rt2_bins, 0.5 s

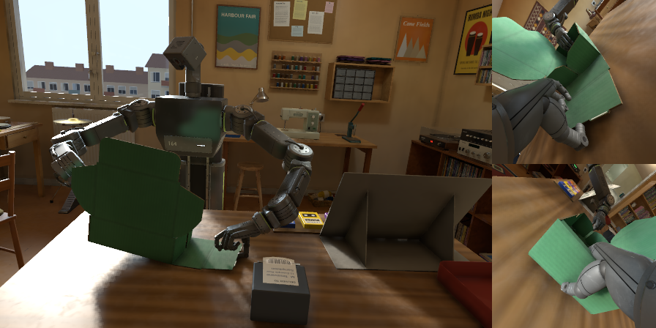R 553 -125 54, 5 7 -100, -1 100 7, 25, tips 14 20 105, 18 57 105, 3 58 105, -11 59 102, -23 60 92. L 584 238 9, 19 -28 -94, -17 94 -31, 31, tips 12 -10 91, 13 -69 91, 5 -37 63, -8 -34 56, -17 -33 50. Base. Camera 1424 346 494, -96 -8 -25, -10 99 6

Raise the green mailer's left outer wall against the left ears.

0 126 181 169 116 135 106 192 127 127 128 128 128 128 128 128 128 128 128 128 128 128 128 128 128 128 128 128 128 163 129 127 128 128 128 128 128 128 128 128 128 128 128 128 128 128 128 128
